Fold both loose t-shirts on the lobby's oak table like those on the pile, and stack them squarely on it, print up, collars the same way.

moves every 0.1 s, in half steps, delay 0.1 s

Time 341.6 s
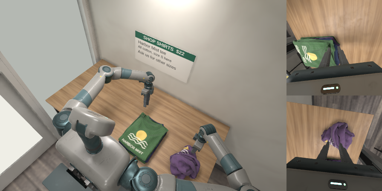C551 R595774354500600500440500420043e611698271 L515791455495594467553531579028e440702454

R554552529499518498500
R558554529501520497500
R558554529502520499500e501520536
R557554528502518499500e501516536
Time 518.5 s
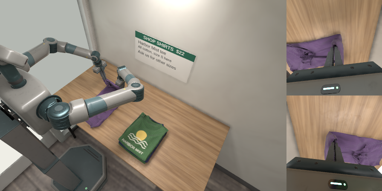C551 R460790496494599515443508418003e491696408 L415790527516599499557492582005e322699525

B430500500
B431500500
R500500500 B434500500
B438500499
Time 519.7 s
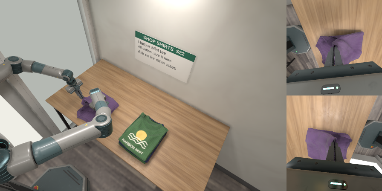C551 R421790440494599515443509419003e451697353 L376790471516599499557491582005e284699469

hold
hold
hold
hold
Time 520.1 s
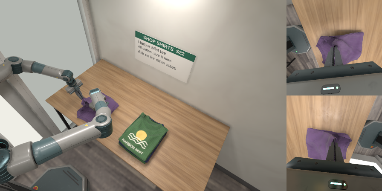C551 R421790440494599515443508418003e451696353 L376791471516599499557492582005e284699469

hold
hold
hold
hold
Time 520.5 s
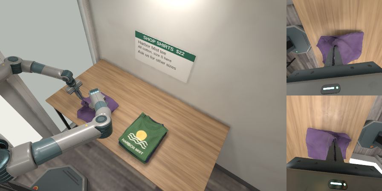C551 R420790439494599515443509418003e451696352 L376790470516599499557491582005e283699469

hold
hold
hold
hold
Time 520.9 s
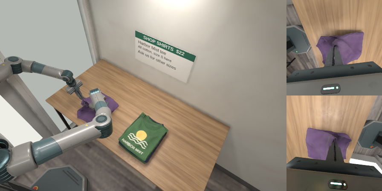C551 R420790439494599515443509418003e451696353 L376790470516599499557492582005e283699469

hold
hold
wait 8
R496504495502500499500 L495504493502500499500
R492510490504500499500 L493510488503500497500
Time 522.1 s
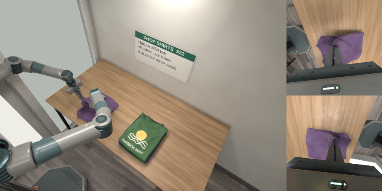C551 R420790439494599515443509418003e451696352 L376790470516599499557491582005e283699469

R487522482506500498500 L487522482505500496500
R482532475505500496500 L483530477505500496500
R478542470507500495500 L478540470507500495500
R477546468509500495500 L477548466507500495500
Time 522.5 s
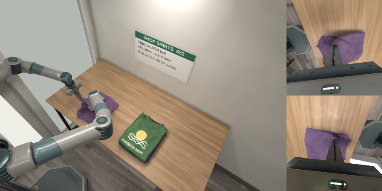C551 R419793437495598517443511419003e452698351 L375793468518598501557489581005e281700469

R477550468509500495500 L477550466509500495500
R481548471509498495500 L480548469508500493500
R482546475507498495500 L482546475508500493500
R485542478507500495500 L485544478506500493500
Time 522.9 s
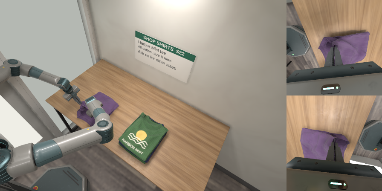C551 R416800433497598521443516419003e452703348 L372800464520598505557485581005e278705468

R487542482507500495500 L486542480507500495500
R487542482509500495500 L488542481507500495500
R489540483509500495500 L489540483509500495500
R488540485509500495500 L490540485507500495500
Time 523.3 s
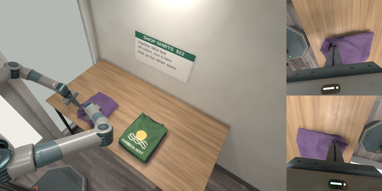C551 R414807430500597524444520420003e452708346 L369807461523597508556480580005e276710467

R491536486507500495500 L491536486507500495500
R491536488505500496500 L491534488505500496500
R492534490e490524502 L494532489505500496500
R493532492503500497500e491520504 L495532491
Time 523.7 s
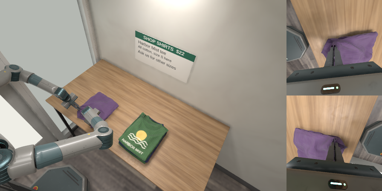C551 R412815428503596528445525421003e451713344 L368815459526596512555475579005e274715465

R495530493e491518504 L495532491e506518493
R495528493504500499500e492518501 L495528493504500499500e506516493
R498522494e494516500 L495522493e506512493
R498516494502500499500 L498516494
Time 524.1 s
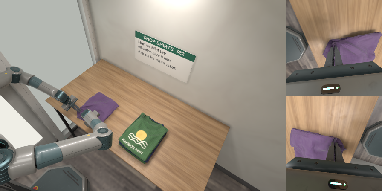C551 R411819427504595530445527421003e450716344 L367819458527595514555473579005e274718464

hold
R497504497
L497500499
hold
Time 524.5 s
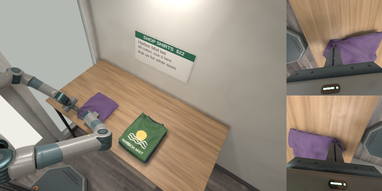C551 R411822426504595530445527421003e450717343 L367822457527595515555472579005e275720464

hold
hold
hold
hold
hold
R499498498
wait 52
R498496494500500500510 L497496497500500500510
R495494493498500501526 L495494493498500501525
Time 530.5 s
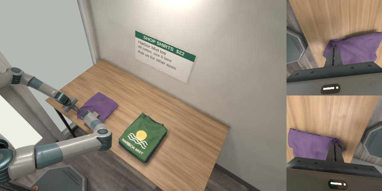C551 R411822426504595530445527421003e450717343 L367822457527595515555472579005e275720464

R493492488496500501500 L491492488496500501500
R487490483495500504516 L487492483494500502516
R485490476495500504500 L483492477493500505500
R481490473493500505516 L482490475493500505516
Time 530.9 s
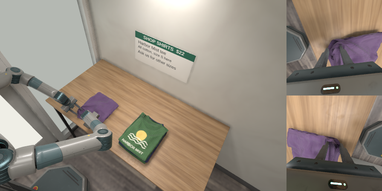C551 R410821425503596529445525421045e450717343 L366822456526596513555474579046e274719464

R484492474493500505500 L482492475493500505500
R486494480 L486494480
R491502486 L491502486
R495510491498500501500 L495510493
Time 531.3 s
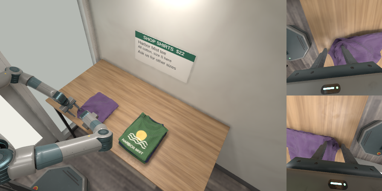C551 R408821421501597526444522420061e451716342 L363821452524597510556478580062e273718464

R496520495 L496518495
R497526499 L497524497
R499524498 L497524499
R499520498 L499520498
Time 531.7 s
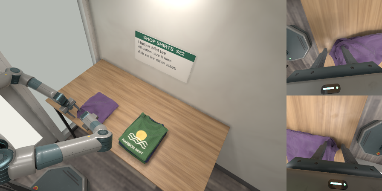C551 R407823421500597525444521420061e450718342 L363823452524597509556479580062e273720464

L499514498
R499506498
hold
hold
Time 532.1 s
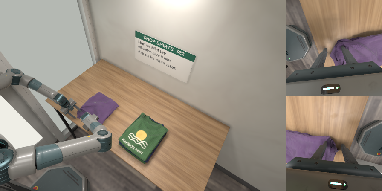C551 R407826421500597525444521420061e449719342 L363826452524597509556479580062e273722463

hold
hold
hold
L501498497
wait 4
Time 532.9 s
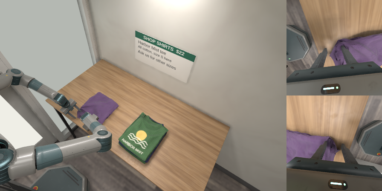C551 R407826421500597525444521420061e449719343 L363826452524597509556479580062e274722463

R499500498
R500500500500500500495 L500500500500500500495
R501502502 L503500503
R504502505500500500492 L504500505500500500495
R505500507 L505500507
R505500507500500500495 L505500507500500500495
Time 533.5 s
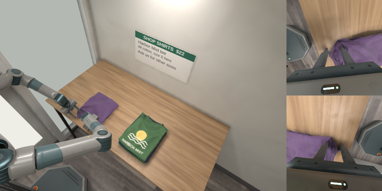C551 R408826421500597525444521420052e449719343 L363826452524597509556479580052e274722463

R505500507 L505500507
R504500505500500500495 L502500506500500500495
R505500507 L502498506
R502500506502500499492 L501498504500500500493
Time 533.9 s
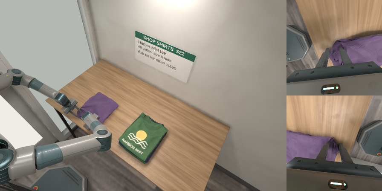C551 R409827422500597525444521420042e449719343 L364827453524597509556479580042e275722463

R502500506 L504498505
R501500504500500500496 L504500505500500500496
R504500505 L504500505
R504500505500500500495 L504500505500500500494
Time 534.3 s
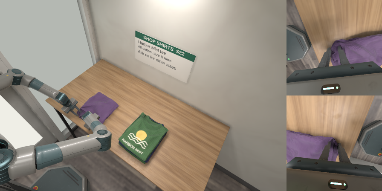C551 R409827423501597525444521420031e449719344 L365827454524597509556479580031e275722463

R504500505 L504500505
R503502503500500500494 L504500505500500500495
R503502503 L503500503
R503502503500500500495 L503500503500500500495
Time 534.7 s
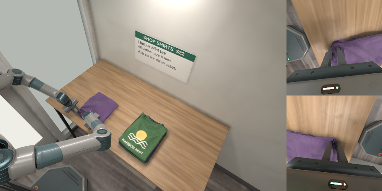C551 R410827425501597525444521420020e448719344 L366827455524597509556479580020e276722463

R504502505 L504500505
R504502505500500500494 L504500505500500500494
R504504505 L504502505
R504504505500500500495 L504502505500498500494
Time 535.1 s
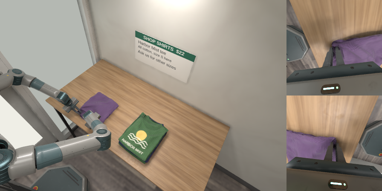C551 R411827425501597525444521420011e448719345 L366827456524597509556479580011e276721463

R504504505500500500495 L502502506500498500494
R503506503 L501504504
hold
hold
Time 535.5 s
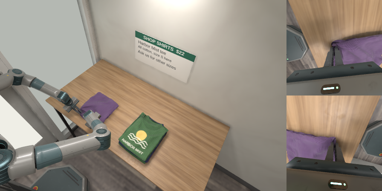C551 R411827426501597526444522420007e448719345 L367827457524597509556479580007e277721463

R502506499
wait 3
R501500497 L500500500
R501494497498500501500 L500494500
R502484499 L501484502
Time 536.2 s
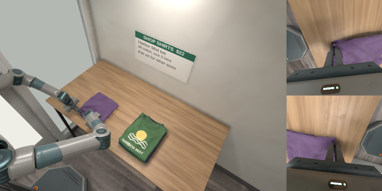C551 R411827427501597526444522420007e448719345 L367827457524597509556479580007e277721463

R502474499e505478509 L501472502499500503500e505478509
R503464501496500501500 L501464502e506472511
R503456501 L500456500497500503490
R503450501497500503500 L498452501
